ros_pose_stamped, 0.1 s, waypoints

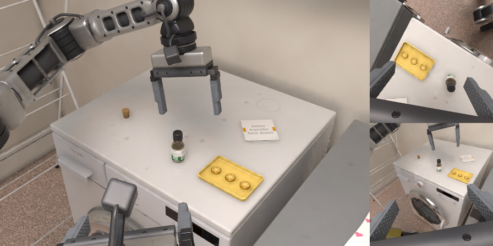R 324 -50 285, 10 91 -41, 99 -5 13, 110. L 434 312 199, 12 -24 -96, -88 43 -21, 110. Camera 349 -382 667, 9 80 -59, 99 -11 0
right_pose: {position: {x: 0.3236, y: -0.0498, z: 0.2854}, orientation: {x: -0.585, y: -0.603, z: -0.428, w: 0.333}}
right_gripper: {position: 0.1100}
left_pose: {position: {x: 0.4344, y: 0.3118, z: 0.1986}, orientation: {x: 0.518, y: -0.845, z: 0.134, w: 0.013}}
left_gripper: {position: 0.1100}

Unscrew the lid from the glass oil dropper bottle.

right_pose: {position: {x: 0.3235, y: -0.0499, z: 0.2851}, orientation: {x: -0.585, y: -0.603, z: -0.428, w: 0.333}}
left_pose: {position: {x: 0.4300, y: 0.3360, z: 0.1924}, orientation: {x: 0.488, y: -0.870, z: 0.074, w: 0.003}}
